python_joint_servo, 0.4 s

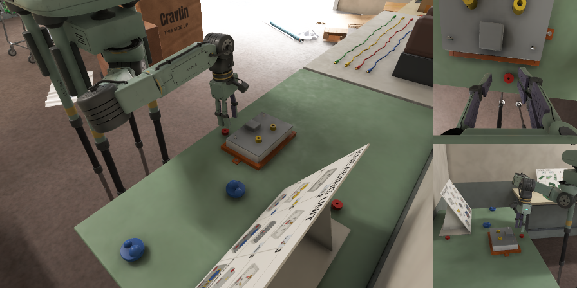R joints 46 101 -72 131 103 -93 -98, 571 138 74, 13 4 -99, 10 -99 -3, 51. Torso joints 620. Base. Camera 1060 -445 622, -52 54 -66, 74 67 -3
arm.servo_j([0.799, 1.771, -1.257, 2.288, 1.799, -1.621, -1.712])
arm.gripper.move(0.051)
torso.move(0.620)
base.move(0.000, 0.000, 0.000)

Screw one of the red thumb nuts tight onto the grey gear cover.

arm.servo_j([0.775, 1.746, -1.319, 2.247, 1.866, -1.652, -1.749])
